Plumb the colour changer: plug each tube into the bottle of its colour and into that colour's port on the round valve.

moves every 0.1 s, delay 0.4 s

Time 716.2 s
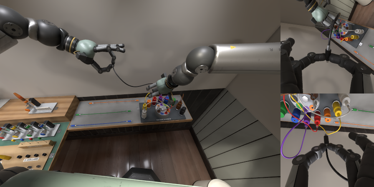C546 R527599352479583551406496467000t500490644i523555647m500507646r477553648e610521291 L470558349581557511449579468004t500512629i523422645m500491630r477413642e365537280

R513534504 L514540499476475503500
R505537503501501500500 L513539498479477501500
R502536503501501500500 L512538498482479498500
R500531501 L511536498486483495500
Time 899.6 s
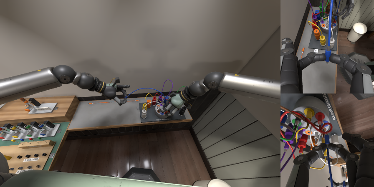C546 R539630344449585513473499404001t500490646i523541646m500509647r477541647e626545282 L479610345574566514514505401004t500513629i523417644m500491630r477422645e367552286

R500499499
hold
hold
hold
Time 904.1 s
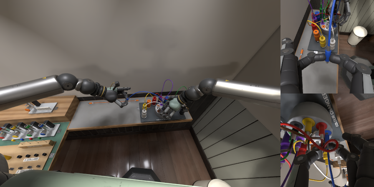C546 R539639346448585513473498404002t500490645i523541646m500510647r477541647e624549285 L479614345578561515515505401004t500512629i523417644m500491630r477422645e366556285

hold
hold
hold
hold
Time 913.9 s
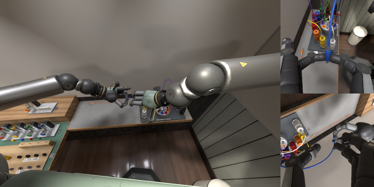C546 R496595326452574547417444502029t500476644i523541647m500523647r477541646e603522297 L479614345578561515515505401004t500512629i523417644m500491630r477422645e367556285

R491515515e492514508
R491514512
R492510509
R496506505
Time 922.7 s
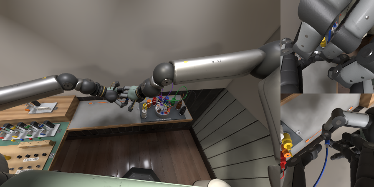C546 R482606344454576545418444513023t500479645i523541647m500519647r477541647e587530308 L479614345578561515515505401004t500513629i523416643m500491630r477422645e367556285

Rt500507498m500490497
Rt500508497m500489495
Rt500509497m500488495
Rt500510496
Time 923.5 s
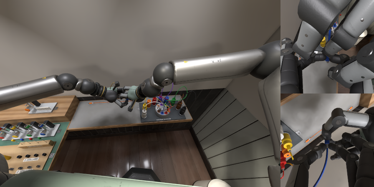C546 R482606344454576545419443513002t500489646i523541647m500509647r477541647e587530308 L479614345578561515515505401004t500513629i523416643m500491630r477422645e367556284

hold
hold
hold
hold
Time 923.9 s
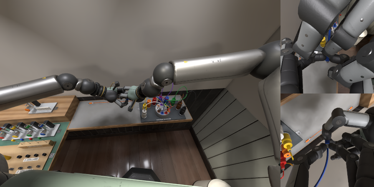C546 R482606344454576545419443513002t500490645i523541647m500510647r477541647e587530308 L479614345578561515515505401004t500513629i523416643m500491630r477422645e367556284

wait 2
Rt500491499m500505499
Rt500493497
Rt500493497m500506499
Rt500490499m500507500
Rt500493502m500506501
Rm500504501
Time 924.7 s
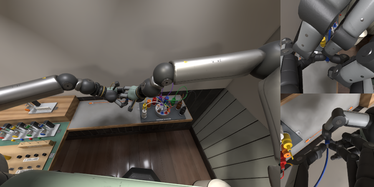C546 R482606344454576545419443513006t500488644i523541647m500511646r477541647e587530308 L479614345578561515515505401004t500513629i523416643m500491630r477422645e367556284

Rt500499502
hold
hold
hold
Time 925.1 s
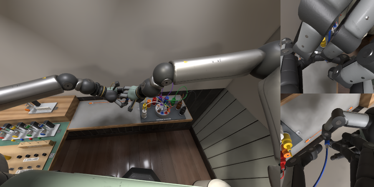C546 R482606344454576545418443513022t500479643i523541647m500519646r477541647e587530308 L479614345578561515515505401004t500513629i523416643m500491630r477422645e367556284

R501498498
hold
R501498498499500500500
hold
R501499499
hold
Rt500509500m500494500
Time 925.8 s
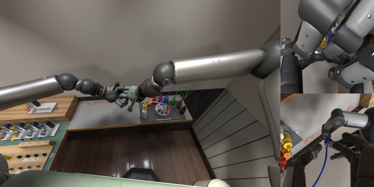C546 R482606344454576545418444513023t500479645i523541647m500519647r477541647e587529308 L480614345578561515515505401004t500513629i523416643m500491630r477422645e367556285

Rt500511500m500493500
Rt500510500m500493500
Rm500492499
Rt500504500m500493499
Rt500506500
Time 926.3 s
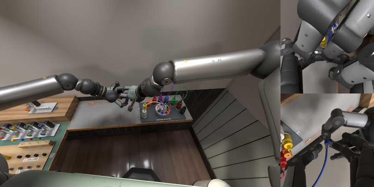C546 R482606344454577545418444513017t500482645i523541647m500517647r477541647e587529308 L479614345578561515515505401004t500513629i523416643m500491630r477422645e367556285

Rt500507499m500493498
Rt500509498m500490496
Rt500509497m500489495
Rt500509496m500488495
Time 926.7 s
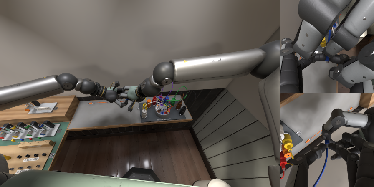C546 R482606344454577545418444513004t500488645i523541647m500510647r477541647e587529308 L479614345578561515515505401004t500513629i523416643m500491630r477422645e367556284

Rt500508495
Rt500508494
hold
hold
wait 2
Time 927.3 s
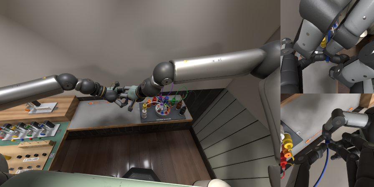C546 R482606344454577545418444513002t500490645i523541647m500510647r477541647e587529308 L479614345578561515515505401004t500513629i523416643m500491630r477422645e367556284

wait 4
Rt500504498i500551490m500491496r500551490
Rt500508497i500553489m500485493r500553489
Rt500509496i500536492r500537492
Ri500508498m500482492r500526492
R498497500501499501500t500508496i500504499m500480491r500522492
R498497500t500508496m500479490
Rt500509496m500477490
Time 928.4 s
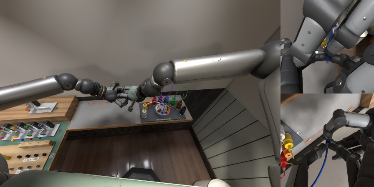C546 R483606344455577545418444514002t500490644i523577644m500510647r477558650e587529308 L479614346578561515515505401004t500513629i523413642m500491631r477422645e366556284

Rt500510495m500476489r500524491
Ri500506497m500475488
Rt500511494m500474487
Rt500512494m500473486
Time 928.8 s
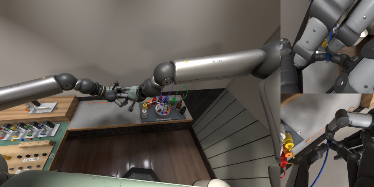C546 R483606344455577545418444513002t500492643i523579645m500511647r477560651e588530308 L479614346578561516516505401004t500513630i523412641m500491631r477422645e366556284

Rt500513493i500505497m500472485r500524492
Rm500471484r500523492
Rt500514492i500504498m500470483
Rt500515492i500503498m500469482r500522492
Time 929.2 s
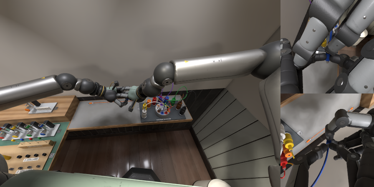C546 R483606344455577545418444513001t500492643i523578645m500511647r477560651e588530307 L479614346578561516516505401004t500513630i523412641m500491631r477422645e366556284

Ri500503499m500468482r500521493
Rt500516491i500502499m500467480r500521493
Ri500502499r500520493
Ri500501499m500467480
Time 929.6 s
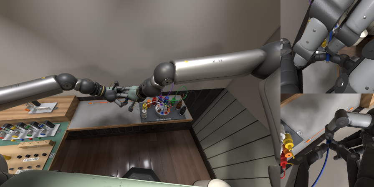C546 R483606344454577545418444513001t500492643i523578645m500511647r477559651e588530307 L479614346578561516516505401004t500513630i523412641m500491631r477422645e366556284

Rr500520494
L504500497500501501500
hold
hold
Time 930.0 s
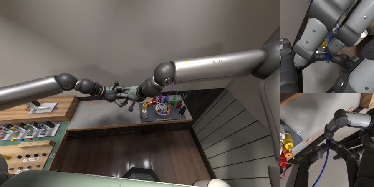C546 R483606344454577545418444513000t500493643i523577646m500510647r477558651e588530307 L479614346578561515515505401004t500513630i523412641m500491631r477422645e366556284

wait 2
Ri500497500r500502498
Ri500486505r500500499
Rr500500499
Rt500517491i500486504r500499499
Rm500469481r500499499
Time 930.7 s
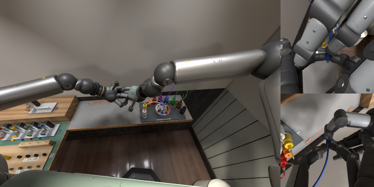C546 R483606344454577545418444513000t500493643i523576645m500510647r477558652e588530307 L479614346578561515515505401004t500513630i523412641m500491631r477422645e366556284

Ri500494501r500499499
Ri500495500r500498499
Ri500496500r500497499
hold
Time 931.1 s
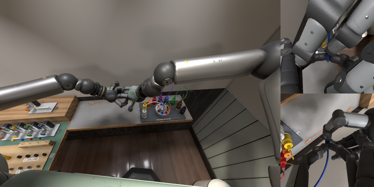C546 R482606344454577545418443513000t500492643i523563650m500508646r477552651e588530307 L479614345578561515515505401004t500513629i523415642m500491631r477422645e367556284

hold
Rt500490499i500499499m500505499r500499499
Rt500493497
Rt500493497i500498499r500499499
Rt500492498i500497499m500506500r500498499
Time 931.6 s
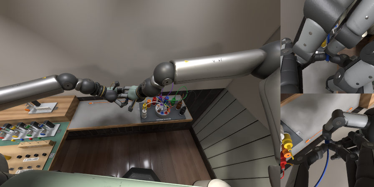C546 R482606344454577545418444513000t500492643i523555651m500508646r477548650e588529307 L479614345578561515515505401004t500513629i523416643m500491631r477422645e367556285

Rt500490501i500497499m500508501r500497499 Lm500527475
Rt500495503i500496499r500497499
Rt500498504i500496499r500497499
Ri500496499m500502501r500497499
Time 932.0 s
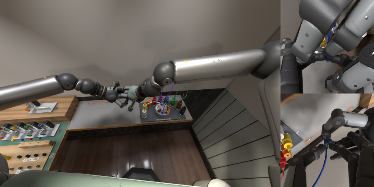C546 R482606344454577545418444513008t500486641i523553650m500512645r477546649e587529308 L480614345578561515515505401004t500513629i523416643m500491631r477422645e367556285

Rt500500502i500496499
Ri500496499
Ri500496499
Ri500497499
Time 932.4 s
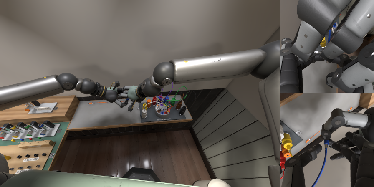C546 R482606344454577545418444513022t500479642i523549649m500518646r477543648e587530308 L480614345578561515515505401004t500513629i523416643m500491631r477422645e367556285

hold
hold
R502500499
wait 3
Rt500511500m500493500
hold
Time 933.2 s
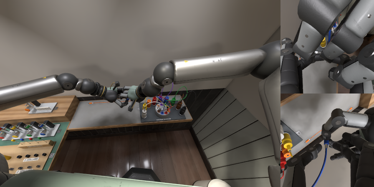C546 R482606344454577545418444513023t500479645i523541647m500520647r477541647e587530308 L480614345578561515515505401004t500513629i523416643m500491631r477422645e367556285

Rt500510500m500493500
Rm500492499
Rt500505500m500492499
R501499498500500501500t500506499
Rt500508499m500493498
